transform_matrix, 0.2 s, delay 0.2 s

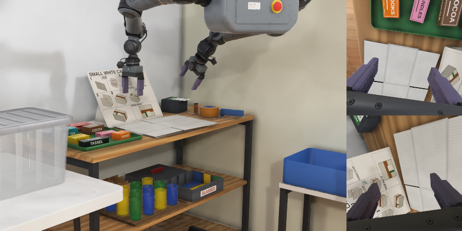R 693 -118 225, 55 18 -82, -77 -26 -58, 94. L 617 211 197, 0 0 -100, 95 32 0, 94. Base. Camera -1670 1111 551, 88 -43 -19, -43 -90 1
right matrix: 0.319 -0.775 0.546 0.693 -0.948 -0.261 0.183 -0.118 0.001 -0.576 -0.817 0.225; gripper: 0.094
left matrix: -0.322 0.947 0.001 0.617 0.947 0.322 0.000 0.211 -0.001 0.001 -1.000 0.197; gripper: 0.094
base: 0.000 0.000 0.000

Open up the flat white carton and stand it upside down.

right matrix: 0.318 -0.774 0.547 0.693 -0.948 -0.260 0.184 -0.118 0.000 -0.577 -0.817 0.191
left matrix: -0.322 0.947 0.002 0.617 0.947 0.322 -0.001 0.212 -0.002 0.001 -1.000 0.162
